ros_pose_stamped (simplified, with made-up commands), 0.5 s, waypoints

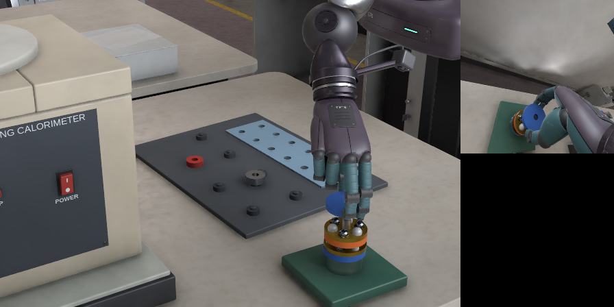R 493 373 128, 0 1 -100, 41 91 0, 51, tips 15 14 124, 24 79 125, 6 79 125, -10 43 56, -22 42 51. Base. Camera 1063 1105 631, -42 -80 -43, -88 47 -1
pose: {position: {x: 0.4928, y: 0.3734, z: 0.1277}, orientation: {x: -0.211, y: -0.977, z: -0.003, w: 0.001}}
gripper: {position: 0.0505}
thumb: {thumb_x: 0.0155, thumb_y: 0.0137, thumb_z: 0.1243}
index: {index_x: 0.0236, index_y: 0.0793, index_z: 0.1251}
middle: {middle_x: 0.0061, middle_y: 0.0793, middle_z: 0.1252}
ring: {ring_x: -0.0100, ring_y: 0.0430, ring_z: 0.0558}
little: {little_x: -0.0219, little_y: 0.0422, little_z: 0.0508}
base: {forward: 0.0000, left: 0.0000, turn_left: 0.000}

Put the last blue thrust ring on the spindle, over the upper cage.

pose: {position: {x: 0.4931, y: 0.3735, z: 0.1032}, orientation: {x: -0.211, y: -0.977, z: -0.003, w: 0.001}}
gripper: {position: 0.0358}
thumb: {thumb_x: 0.0155, thumb_y: 0.0178, thumb_z: 0.1243}
index: {index_x: 0.0236, index_y: 0.0773, index_z: 0.1251}
middle: {middle_x: 0.0061, middle_y: 0.0773, middle_z: 0.1252}
ring: {ring_x: -0.0101, ring_y: 0.0433, ring_z: 0.0556}
little: {little_x: -0.0212, little_y: 0.0414, little_z: 0.0514}
base: {forward: -0.0001, left: -0.0002, turn_left: 0.000}
